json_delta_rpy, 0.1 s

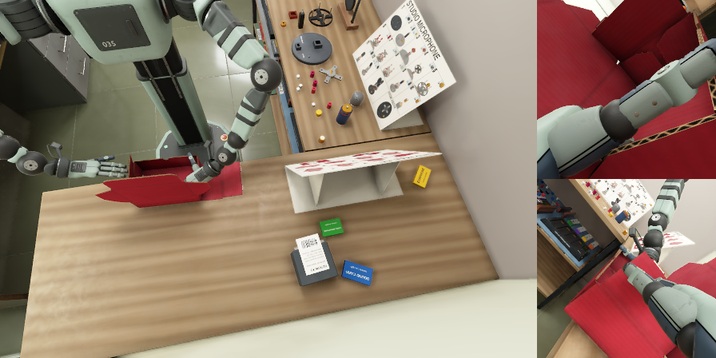R 384 -187 890, 3 26 -96, 10 96 27, 29, tips 55 80 67, 21 116 86, 4 127 88, -15 121 83. L 443 74 813, -3 -40 -92, -51 80 -33, 41, tips 101 1 38, 18 -52 105, 3 -52 105, -11 -53 102. Base. Camera 830 279 1754, -36 8 -93, 19 98 2

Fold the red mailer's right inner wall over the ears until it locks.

{"right": {"grip": 0.85, "thumb": {"thumb_x": -20.1, "thumb_y": -25.3, "thumb_z": 9.1}, "index": {"index_x": -0.8, "index_y": -6.4, "index_z": 3.5}, "middle": {"middle_x": 0.2, "middle_y": -9.6, "middle_z": 3.6}, "ring": {"ring_x": 1.6, "ring_y": -8.9, "ring_z": 4.8}}, "left": {"grip": 0.60, "thumb": {"thumb_x": -0.8, "thumb_y": 2.3, "thumb_z": 0.1}}}
